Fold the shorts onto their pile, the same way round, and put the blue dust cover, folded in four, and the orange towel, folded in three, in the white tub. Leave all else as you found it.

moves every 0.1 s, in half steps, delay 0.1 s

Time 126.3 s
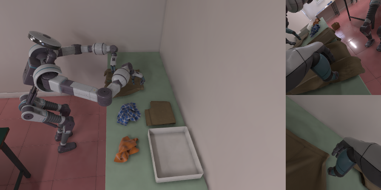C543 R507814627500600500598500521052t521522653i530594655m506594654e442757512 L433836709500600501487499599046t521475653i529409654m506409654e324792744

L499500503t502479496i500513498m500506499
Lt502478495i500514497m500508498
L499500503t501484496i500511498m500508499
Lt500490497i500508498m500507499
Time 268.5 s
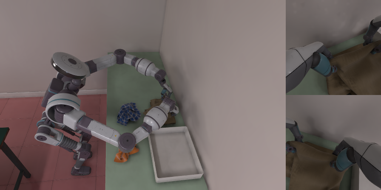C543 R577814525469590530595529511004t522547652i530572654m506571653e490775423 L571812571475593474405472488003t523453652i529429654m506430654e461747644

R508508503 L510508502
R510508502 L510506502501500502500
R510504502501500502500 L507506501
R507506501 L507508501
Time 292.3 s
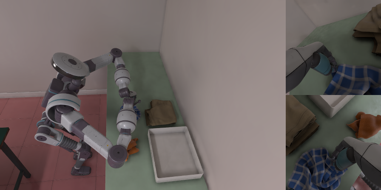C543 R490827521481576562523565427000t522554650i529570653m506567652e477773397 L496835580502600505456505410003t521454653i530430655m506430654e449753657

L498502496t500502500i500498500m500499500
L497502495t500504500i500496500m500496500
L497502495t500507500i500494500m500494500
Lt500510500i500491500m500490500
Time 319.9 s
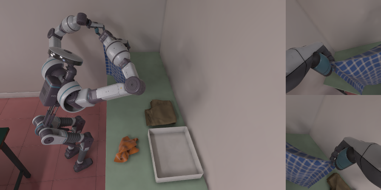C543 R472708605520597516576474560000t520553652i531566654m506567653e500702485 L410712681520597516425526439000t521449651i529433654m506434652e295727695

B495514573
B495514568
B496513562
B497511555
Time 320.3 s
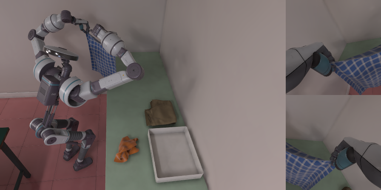C543 R446708634516597520561474575000t520553651i531566654m506567653e500702524 L370712695516597520440526424000t521449651i529433654m506434652e253727684

B497509546
L504500498501500502500 B498507537
B499505527
B499503517
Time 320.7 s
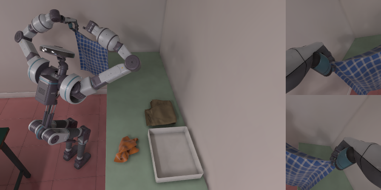C543 R428708649514597522550474582000t519553651i531566654m506567653e495702549 L344712700513597523450526417000t521449651i529433654m506434652e228727672

hold
hold
hold
hold
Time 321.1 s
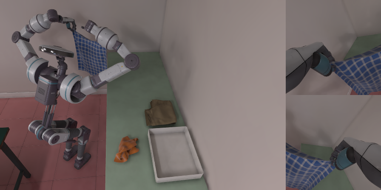C543 R425708651513596523549474583000t519553651i531566653m506567653e494702554 L341712700512597523452526416000t521449651i529433654m506434652e223727669

hold
hold
R509500504500498500500 L508500498500498500500
R521500512500496500500 L518500495500496500500
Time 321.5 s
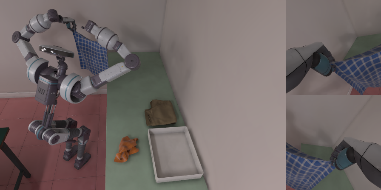C543 R425708651513596523549474583000t519553651i531566653m506567653e494702554 L341712700512597523452526416000t521449651i529433654m506434652e223727669

R538500517500494500500 L530500494498494501500
R547500523498490501500 L538500495498490501500
R552500528498488501500 L544500494498488501500
R556502530498488501500 L547500492500488500500
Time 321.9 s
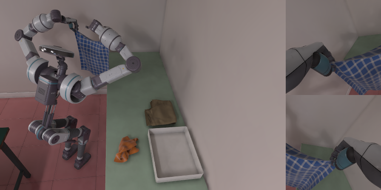C543 R433708655512597522544475586000t519553651i531566653m506567653e496706552 L347712699511597523457525413000t521449651i529433654m506434652e229724672

R557502529500488500500e514526479 L549500491500490500500
R557500529500488500500e512522480 L547500492498488501500e551468521
R559498529500488500500e511524486 L546500490498488501500e552466519
R558500531500488500500e511524490 L548500489498488501500
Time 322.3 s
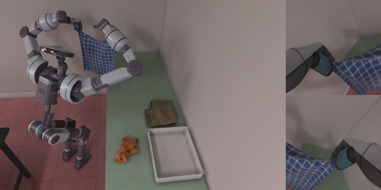C543 R446708662509597522536476590000t519553651i531566653m506567653e499712549 L358712697509597522465524410000t521449651i529433654m506434652e240718677

R558502531500488500500 L547502492498488501500
R558500531500488500500 L548500494500488500500
R558500531500488500500 L547500492500488500500
R557500529498488501500 L547500492498488501500
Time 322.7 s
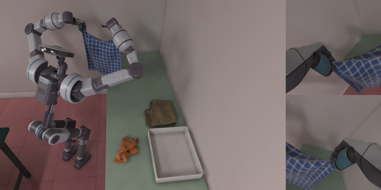C543 R458708669507597522527477593000t519553651i531566653m506567653e501717548 L368712695507597522473523407000t521449651i529433654m506434652e252712681

R557500529498488501500 L547500492498488501500
R556500532500488500500e502510504 L549500491498488501500
R556500532500488500500e500508504 L549500491500488500500e558470504
R557498529500490500500e500508509 L547500492500488500500
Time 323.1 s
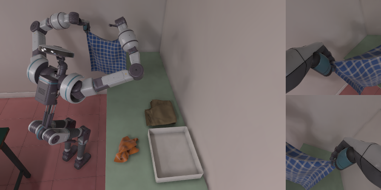C543 R471708675505598521519479596000t519553651i531566653m506567654e502720549 L379712693505598521481521404000t521449651i529433654m506434652e266707684

R557500529500490500500e500510513 L546500490498490501500
R558500531500488500500e499510516 L547500492498490501500
R558502531500488500500e497508521 L547500492500488500500
R558500531500488500500e494506523 L547502492500488500500e555470493
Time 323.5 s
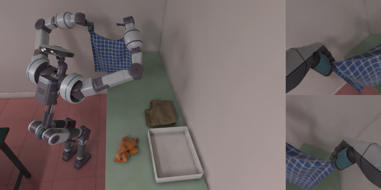C543 R483708682502598520510480597000t519553651i531566653m506567654e502722552 L389712691503598520490520403000t521449651i529433654m506434652e278702685

R556500532500488500500e494502528 L547500492498488501500e548458485
R557498529499488498500 L547498492498488501500e551462486
R557500529499488498500 L547498492499488498500e555476490
R558502531498488501500 L547502492499488498500e557486494
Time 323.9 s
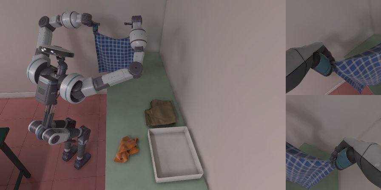C543 R496708688501598519501481598000t519553651i531566653m506567654e500723558 L399712689500598519499519402000t521449651i529433654m506434652e290694682

R557502534498490501500 L547500492500488500500e556478487
R556500532499490498500 L547500492498488501500e554470482
R551498526499490498500 L543500492498490501500e548472480
R545496522500490500500 L538498492500492500500e540476482
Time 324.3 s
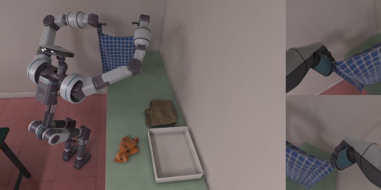C543 R508709695498598518493482598000t519553651i531566653m506567654e497722567 L409712688499598518508518402000t521449651i529433654m506434652e302690680

R535498521499492498500 L529500495500492500500e531484487
R526500516501496497500 L521498496499494498500e521488489
R513500507501498497500 Le511494495
L502500499
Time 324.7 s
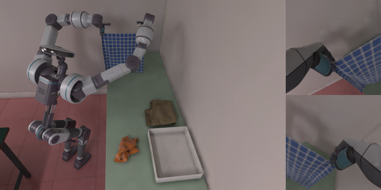C543 R515709699497598517488483598000t519553651i531565653m506567654e493720575 L415712686498599517512517402000t521449651i529433654m506434652e310686676

hold
hold
hold
hold
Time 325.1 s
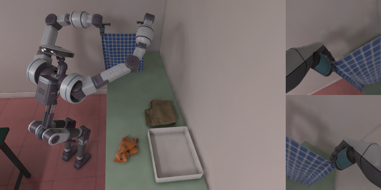C543 R515708699498598517487482598000t519553651i531565653m506567654e493720575 L415712686498599517512517402000t521449651i529433654m506434652e310686676

R503502501
hold
hold
hold
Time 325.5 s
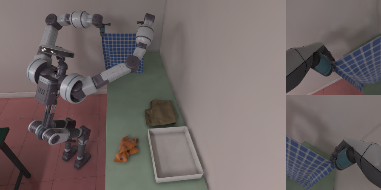C543 R515709699498598517488482598000t519553651i531565653m506567654e493720575 L415712686498599517512517402000t521449651i529433654m506434652e310686676

hold
hold
hold
hold
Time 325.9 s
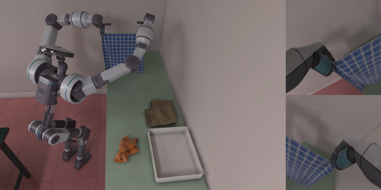C543 R515709699498598517488482598000t519553651i531565653m506567654e493720575 L415712686498599517512517402000t521449651i529433654m506434652e310686676

hold
hold
hold
hold
hold
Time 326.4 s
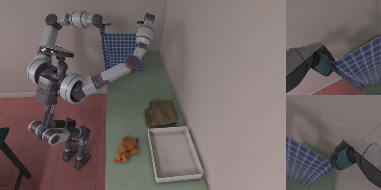C543 R515709699498598517488482598000t519553651i531565653m506567654e493720575 L415712686498599517512517402000t521449651i529433654m506434652e310686676

hold
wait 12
R500508496 L500508496
R497518490 L500518491
R497532486 L500528487
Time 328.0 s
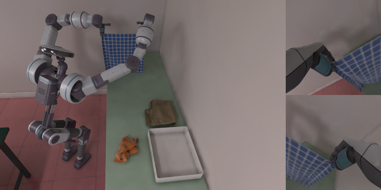C543 R515710698498598517488483598000t519553651i531565653m506567654e493720574 L415713686498599517512517402000t521449651i529433654m506434652e310686677

R497540481 L502534481
R498544474 L502540477e506506504
R496544470 L502542472e508506503
R500542469498500501500 L502540468e510506502
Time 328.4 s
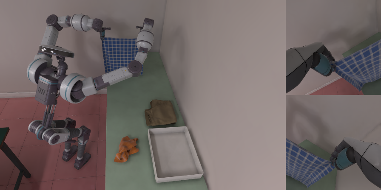C543 R515718694499598517488483598000t519553651i531565653m506567654e498727567 L416721682498598517512517402000t521449651i529433654m506434652e310688678

R501538466 L503538465498500501500e513504500
R504534462496500502500 L504532462496500502500e515502499
R506530459496500500500 L506530459494500501500e517502498
R507528456496500500500 L506528454e518498495
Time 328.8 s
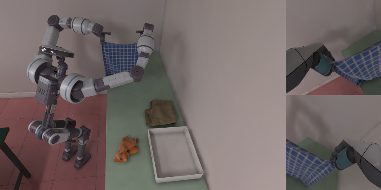C543 R515726686498599516488484598000t519553651i531565653m506567654e502733558 L416729674498599516512516402000t521449651i529433654m506434652e313689678

R507526452496500500500 L505526453496498500500e515482486
R506524450494500501500 L506524450496498500500e513468478
R507524447 L507522447495500498500e516478483
R507526447496498500500 L507524447493500499500e521494492
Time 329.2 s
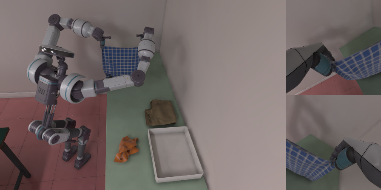C543 R516732675499599512488488599000t519553651i531566653m506567654e505736549 L418735663498599513513513402000t521449651i529433654m506434652e316686675

R506528450496498500500 L506528450
R506528454494500501500 L506528454496500500500
R507528456 L506528454496500500500
R506530454496500500500 L504530455496500500500
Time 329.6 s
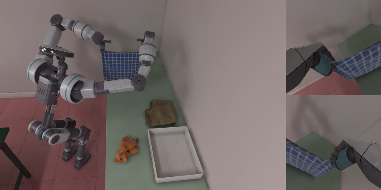C543 R518738664499600509488491599000t519553651i531566653m506567654e507740538 L419741652499600510512510401000t521449651i529433654m506434652e321685674

R506532454496500500500e506510454 L504530455496500500500
R507532456496500500500e503506456 L504532455496500500500
R505532457496500500500 L505532457496500500500
R504534458496500500500 L505534457496500500500
